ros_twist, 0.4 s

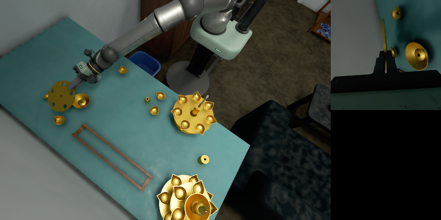R 838 -283 107, 85 -28 -44, -42 14 -90, 4. Camera 968 187 808, -39 -12 -91, -58 80 15

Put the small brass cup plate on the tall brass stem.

twist: {linear: {x: -0.031, y: -0.132, z: 0.009}, angular: {x: 0.00, y: 0.03, z: -0.22}}
gripper: {position: 0.000}
